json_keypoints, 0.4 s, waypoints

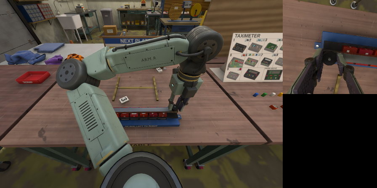R 496 -145 92, 1 1 -100, -14 99 1, 30. Base. Head 0 45. Camera 237 0 420, 71 0 -71, 0 -100 0
{"arm": {"points": [494.8, -146.4, 211.7, 499.4, -169.8, 91.5, 492.4, -120.6, 92.0]}, "base": [0.0, 0.0, 0.000], "head": [-0.002, 0.783]}

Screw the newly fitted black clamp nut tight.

{"arm": {"points": [495.3, -147.9, 212.5, 479.0, -161.6, 92.4, 511.9, -132.7, 92.6]}, "base": [0.4, -0.3, 0.000]}
